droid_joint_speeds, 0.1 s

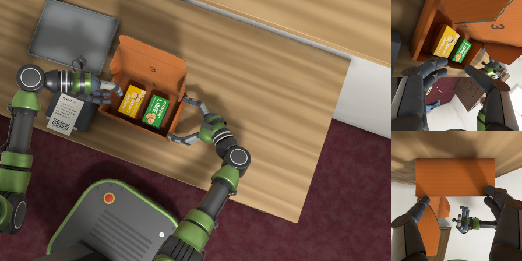R joints -1 11 56 85 -55 143, 519 3 859, -18 88 -43, -97 -24 -8, 105, tips 0 -61 146, 12 60 147, -12 60 147. L joints 25 -11 104 75 -81 103, 457 192 944, 27 -53 -80, 55 -60 58, 31, tips 0 23 143, 12 -25 146, -12 -25 145. Torso joints 735. Base. Camera 326 -180 2309, 13 8 -99, 56 -83 0

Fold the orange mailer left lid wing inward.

[0.00, 0.00, 0.00, 0.00, 0.00, 0.00, 0.19, 0.000, 0.000, 0.000, 0.000, 0.000, 0.000, 0.000, 0.000, 0.000, -0.19, -0.07, 0.43, -0.28, -0.46, -1.18, 0.72, 0.000, 0.009, 0.005, 0.000, 0.000, 0.000, 0.000, 0.000, 0.000, 0.000, 0.000, 0.000, 0.00]
